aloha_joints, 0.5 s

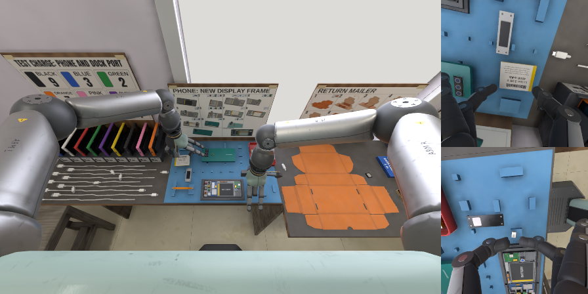R joints 82 30 -114 108 -65 -16 -14, 423 -136 29, 0 0 -100, -100 0 0, 13, tips 0 -16 129, 23 101 131, 0 14 131, -23 103 129. L joints 82 28 -106 78 -69 -3 56, 573 185 50, -1 -1 -100, -10 99 -1, 61, tips 0 40 145, 23 -103 129, 0 -38 147, -23 -103 129. Torso joints 807. Base. Head 0 54. Camera 129 0 722, 59 0 -81, 0 -100 0
[1.425, 0.493, -1.851, 1.359, -1.199, -0.045, 0.978, 0.48, 0.000, 0.040, 0.145, 0.023, -0.103, 0.129, 0.000, -0.038, 0.147, -0.023, -0.103, 0.129, 1.424, 0.532, -1.990, 1.891, -1.135, -0.276, -0.241, 0.10, 0.000, -0.016, 0.129, 0.023, 0.101, 0.131, 0.000, 0.014, 0.131, -0.023, 0.103, 0.129, 0.807, 0.000, 0.000, 0.000, -0.001, 0.941]

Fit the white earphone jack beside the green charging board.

[1.425, 0.494, -1.852, 1.360, -1.197, -0.046, 0.979, 0.48, 0.000, 0.040, 0.145, 0.023, -0.103, 0.128, 0.000, -0.039, 0.146, -0.023, -0.102, 0.129, 1.398, 0.526, -1.990, 1.871, -1.123, -0.301, -0.194, 0.10, 0.000, -0.017, 0.129, 0.023, 0.103, 0.129, 0.000, 0.014, 0.131, -0.023, 0.103, 0.129, 0.807, 0.000, 0.000, 0.000, 0.002, 0.941]
